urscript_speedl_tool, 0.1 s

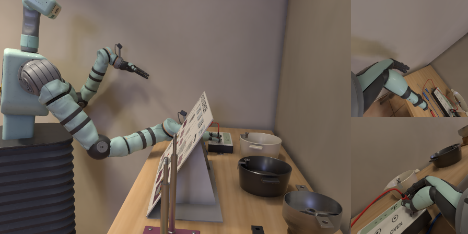R 185 376 1270, 78 25 57, 60 -2 -80, 8, tips 13 29 104, 18 50 106, 3 50 105. L -163 164 1624, 75 31 -59, -48 -36 -80, 81, tips 13 10 103, 18 -89 104, 3 -89 105. Base. Camera 438, 1 23 97, 100 -4 0

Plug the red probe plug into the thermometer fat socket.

speedl(in_tool([-0.014, 0.003, 0.003, 0.00, 0.00, 0.00]), a=5) # right
rq_move(255) # right
set_thumb([0.000, 0.000, 0.000]) # right
set_index([0.000, 0.000, 0.000]) # right
set_middle([0.000, 0.000, 0.000]) # right
speedl(in_tool([0.000, 0.000, 0.000, 0.00, 0.00, 0.00]), a=5) # left
rq_move(0) # left
set_thumb([0.000, 0.000, 0.000]) # left
set_index([0.000, 0.000, 0.000]) # left
set_middle([0.000, 0.000, 0.000]) # left
set_base([0.000, 0.000, 0.00])
